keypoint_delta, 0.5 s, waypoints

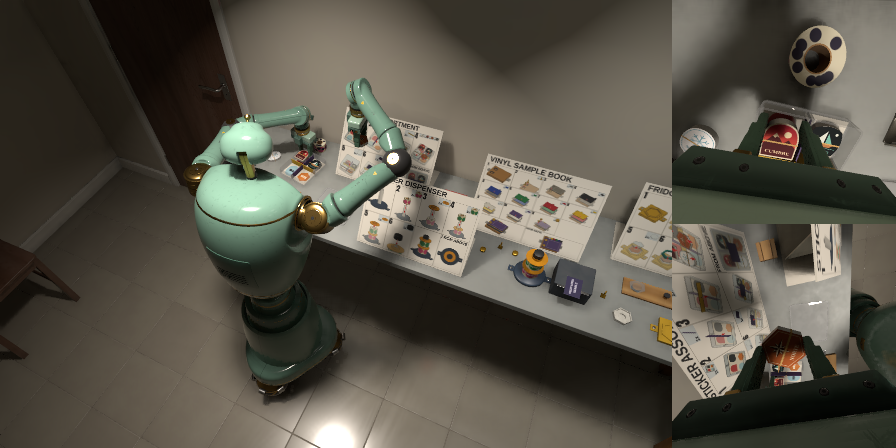R 9 1122 1290, 0 100 2, -42 1 -91, 51. L -242 1413 1559, -1 100 2, 79 2 -61, 44. Base. Camera 1455, -6 78 62, 100 7 0

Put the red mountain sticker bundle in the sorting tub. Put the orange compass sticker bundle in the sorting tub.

R500500500495500491504500509 L500512500492500506507500494 B500500500
